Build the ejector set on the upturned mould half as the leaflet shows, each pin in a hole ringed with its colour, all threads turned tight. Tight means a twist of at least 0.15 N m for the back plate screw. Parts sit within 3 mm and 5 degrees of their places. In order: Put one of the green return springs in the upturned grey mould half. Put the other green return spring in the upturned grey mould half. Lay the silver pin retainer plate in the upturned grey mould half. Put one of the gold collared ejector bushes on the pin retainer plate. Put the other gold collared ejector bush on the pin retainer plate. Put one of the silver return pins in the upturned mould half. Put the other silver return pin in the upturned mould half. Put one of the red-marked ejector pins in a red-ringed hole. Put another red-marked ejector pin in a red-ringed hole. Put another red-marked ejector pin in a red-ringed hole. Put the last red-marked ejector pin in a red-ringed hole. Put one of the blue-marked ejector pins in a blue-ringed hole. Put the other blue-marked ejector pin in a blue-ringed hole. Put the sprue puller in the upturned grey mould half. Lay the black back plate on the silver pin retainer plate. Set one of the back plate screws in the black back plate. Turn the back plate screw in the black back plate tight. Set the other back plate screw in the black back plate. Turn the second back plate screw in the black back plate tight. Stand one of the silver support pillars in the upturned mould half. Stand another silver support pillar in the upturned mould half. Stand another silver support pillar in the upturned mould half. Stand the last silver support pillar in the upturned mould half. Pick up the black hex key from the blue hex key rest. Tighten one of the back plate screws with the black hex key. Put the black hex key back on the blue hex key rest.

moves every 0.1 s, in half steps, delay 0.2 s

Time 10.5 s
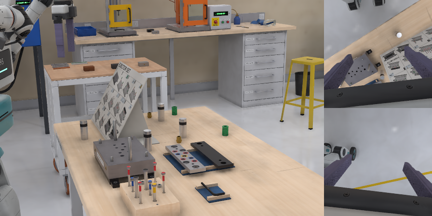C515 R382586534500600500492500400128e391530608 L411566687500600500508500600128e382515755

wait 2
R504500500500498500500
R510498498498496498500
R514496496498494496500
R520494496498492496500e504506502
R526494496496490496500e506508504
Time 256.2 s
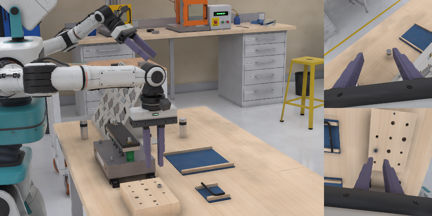C515 R492634577499600500404499471025e423561550 L487579738572564474467500406072e389568802

hold
R500500502
hold
R500502500
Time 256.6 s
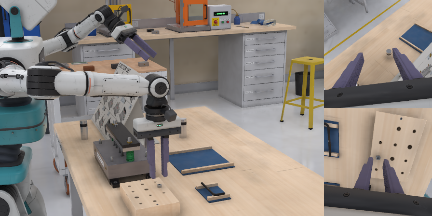C515 R494640576500600500405500468025e424562551 L487579739572564474467500406072e389568802

R500516500
R500528500
R500532502
R500528502
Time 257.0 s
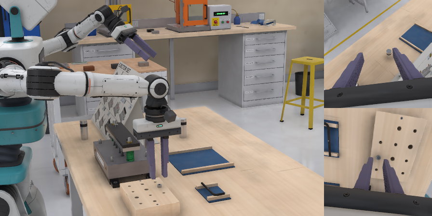C515 R494641576500600500405500468025e424563551 L487579739572564474467500406072e389568802

R500516500
R500504500
hold
R500498500500500500475
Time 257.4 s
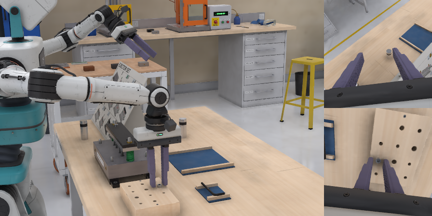C515 R494647576500600500405500468025e424565551 L487579739572564474467500406072e389568802

R500500500
hold
hold
hold
hold
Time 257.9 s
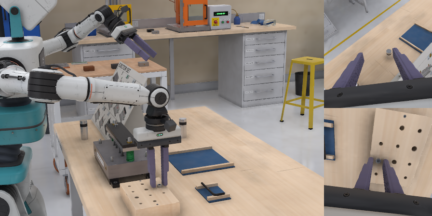C515 R494647576500600500405500468013e424565551 L487579739572564474467500406072e389568802

R500496500
R500478500
R498456500e492478498
R490436504498494500500e486478494
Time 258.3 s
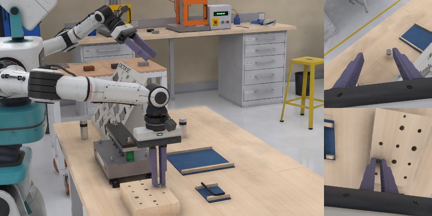C515 R494646576500600500405500468012e424565551 L487579738572564474467500406072e389568802

R482426508498488500500e482484490
R466436513500478500500e474488484
R452450517500470502500e468492481
R444460519500466502500
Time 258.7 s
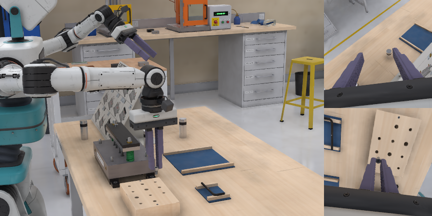C515 R491632578501600499408501462012e422561549 L487579739572564474467500406072e389569802

R444464521500466502500
R446464523500466502500
R448464523500466502500
R452468525500466502500
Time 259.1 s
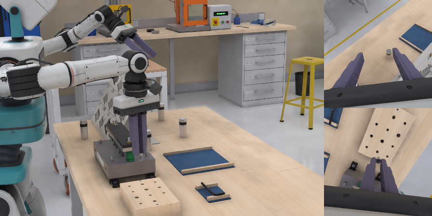C515 R477622583501600499423501437012e413561544 L487579738572564474467500406072e389568802

R459472531500466502500
R467476537500466502500
R475480542502466502500
R483484548502466500500
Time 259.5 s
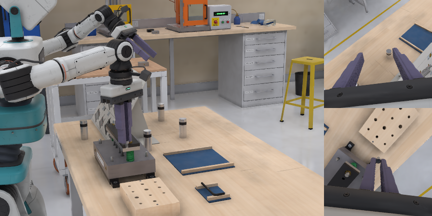C515 R469616588501600499439500420012e410561543 L487579738572564474467500406072e389568802

R489488552500466500500e520476516
R495494558500466500500
R503496564500466500500
R507498568500466502500
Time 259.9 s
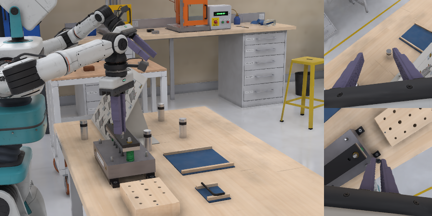C515 R465613599501600500463500407012e413557545 L487579738572564474467500406072e389569802

R507502568502466500500
R507516562502470500500
R507528554502474500500
R505536532502484500500e520498518
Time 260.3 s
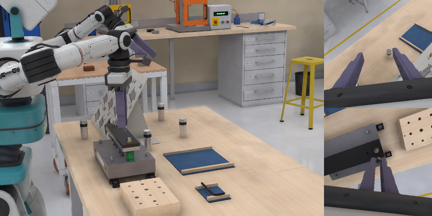C515 R466614616500600500491500400012e424552554 L487579739572564474467500406072e389569802

R502536512500494500500
R502522502
hold
hold
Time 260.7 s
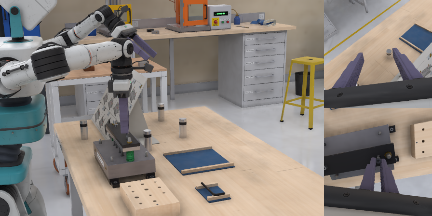C515 R467620620500600500499500400012e427552556 L487579738572564474467500406072e389568802

hold
R500506498
R500512496
R500516496
R500516498
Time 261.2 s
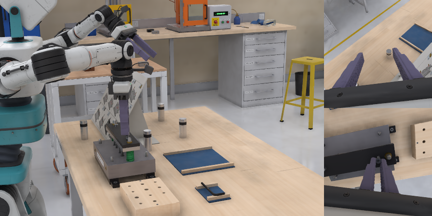C515 R467622620500600500498500400012e427552556 L487579739572564474467500406072e389568802

hold
hold
R500500500
hold
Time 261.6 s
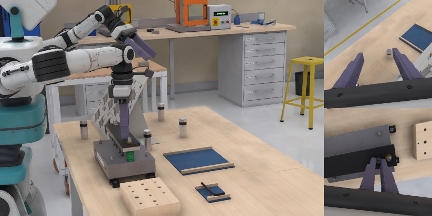C515 R467624620500600500498500400012e427554556 L487579739572564474467500406072e389568802

hold
R500498502500546498500
R500500504500590498500
R502500504500604500500e502488506
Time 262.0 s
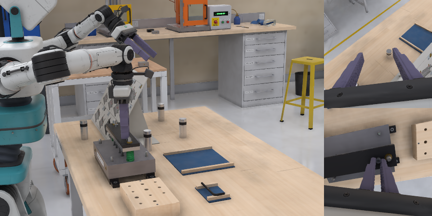C515 R467624620500600500493500400012e427554556 L487579739572564474467500406072e389568802

R502498502500606500500
R504498502500608500500
R504498500500608500500e500486506
R504498500500606500500
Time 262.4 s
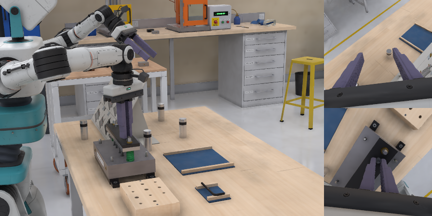C515 R468624621501600500424500435012e428552557 L487579739572564474467500406072e389568802

R504498498500606500500
R504500496500606500500e498490502
R504500496500608500500
R502500494498608500500
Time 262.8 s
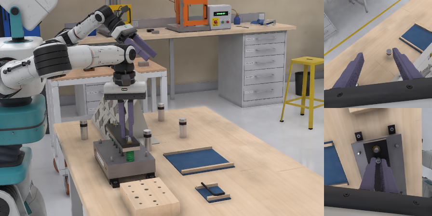C515 R469624621500600500401500512012e428550558 L487579739572564474467500406072e389569802

R502500494498598500510e498488504
R500500494498560500505
R498500496498522500500
hold
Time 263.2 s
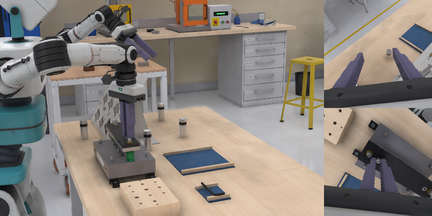C515 R470624621500600500435500576012e428548559 L487579739572564474467500406072e389569802

R500500496498492500500
R498498500500452500500
R498498500500412500500
R496502502500396500500e502508498
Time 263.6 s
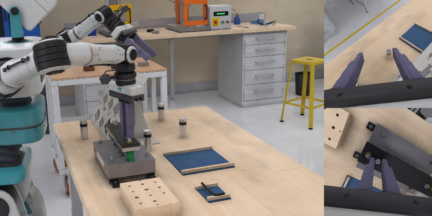C515 R469624621500600500433500574017e428547559 L487579739572564474467500406072e389569802

R496502502500394500500
R496500502500394500500
R494500500500394500500e500506498
R496500498500392500500
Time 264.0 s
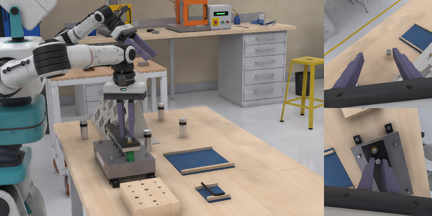C515 R469624621501600500400501505017e428550558 L487579739572564474467500406072e389568802

R496500498500392500500
R496500496498394500500
R496500496498394500500e498504496
R496500496500394500500
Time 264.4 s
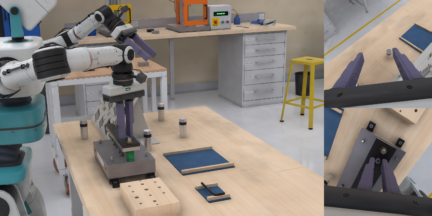C515 R468624621501600500428501430017e428552557 L487579739572564474467500406072e389568802

R498500496500402500483
R500500498500438500500
hold
hold
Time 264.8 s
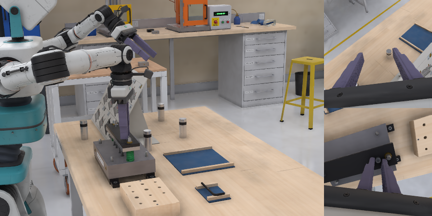C515 R467624620501600500495500400017e427554556 L487579738572564474467500406072e389568802

hold
hold
R500500500500508500500
R500500502500546500500e500490504
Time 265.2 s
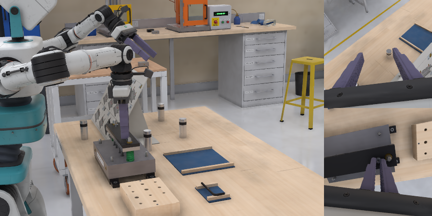C515 R467624620501600501498501400011e427554555 L487579739572564474467500406072e389568802

R502500502500586500500
R502500504500602500500
R504500502500606500500e504490508
R504500502500606500500
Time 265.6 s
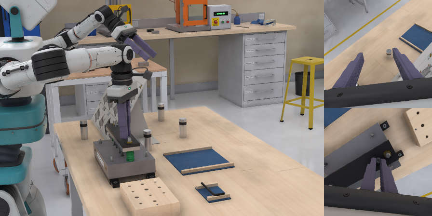C515 R467624620501600500456501410011e427553556 L487579739572564474467500406072e389568802

R504500500500606500500
R504500498500608500500e500488506
R504500498500608500500
R504500496500606500500
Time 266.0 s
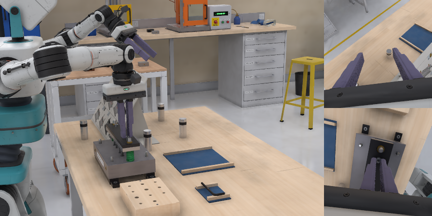C515 R468624621501600500402501481011e428550558 L487579739572564474467500406072e389569802

R504500496500606500500e498486504
R502500494498608502500
R502500494498600502510
R500500494498560500506
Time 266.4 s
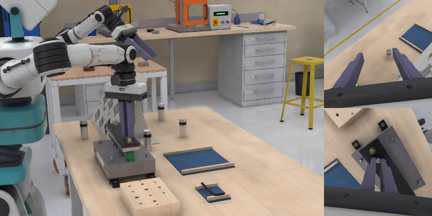C515 R469624621500600500414500550011e428549558 L487579739572564474467500406072e389569802

R498500496500520500500
hold
R498500498498492500500
R498502500498454500500
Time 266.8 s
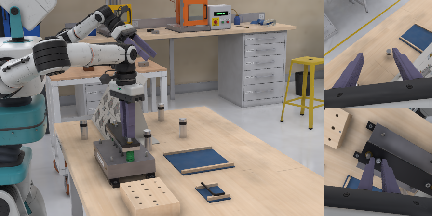C515 R470624621500600500439500579016e428548559 L487579739572564474467500406072e389569802

R496500500500414500500e502504500
R496500502500396500500
R496500502500392500500
R494500502500392500500
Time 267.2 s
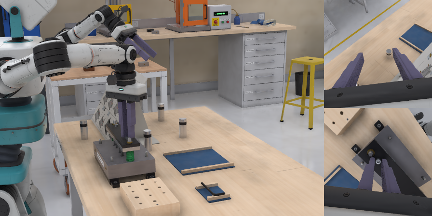C515 R469624621500600500411500545017e428548558 L487579738572564474467500406072e389568802

R494500500500394500500e498506496
R496500498500394500500
R496500498500394500500
R496502496500394500500e498508496
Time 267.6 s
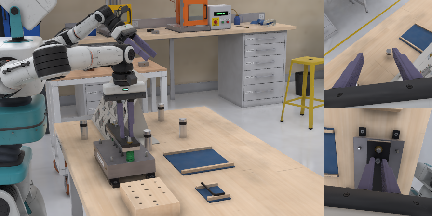C515 R468624621501600500410501455017e428551557 L487579739572564474467500406072e389568802

R496500496500394500500
R498500498500392500500
R498500496498400500483e500506498
R500500496498440500500
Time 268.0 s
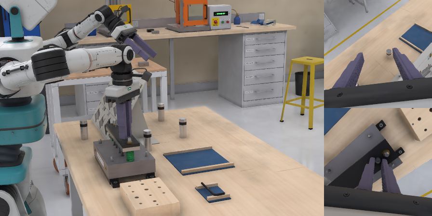C515 R467624620501600501462501408017e427553556 L487579739572564474467500406072e389568802

R500500500500480500500
R500500500
hold
hold
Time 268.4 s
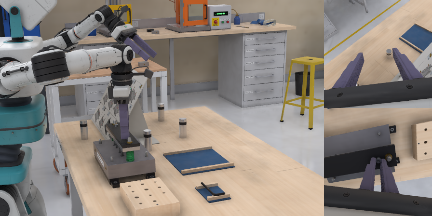C515 R467624620501600500499500400012e427554556 L487579739572564474467500406072e389568802

R500500500500508500500
R502500502500546500500
R502500504500586500500
R502500504500602500500e500488504
R504500502500606500500
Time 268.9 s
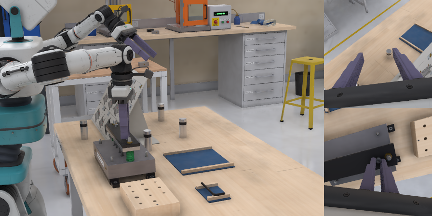C515 R467624620500600500483500401012e427554556 L487579739572564474467500406072e389568802

R504500502500608500500
R504500500500606500500e500488504
R504500498500606500500
R504500498498608500500
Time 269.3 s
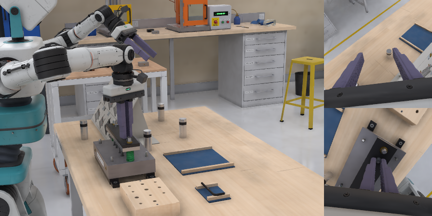C515 R468625621500600500417500444012e428552557 L487579739572564474467500406072e389569802

R504500498498606500500e500486506
R504500498500606500500
R502500496500608500500
R502500496500600500500
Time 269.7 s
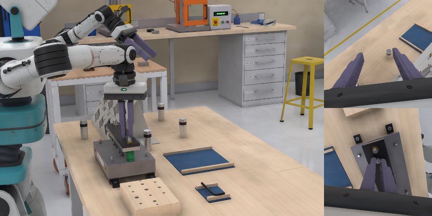C515 R469625621500600500402500522011e428549558 L487579738572564474467500406072e389569802

R500500496500560500500e498492502
R500500498498520500500
hold
hold
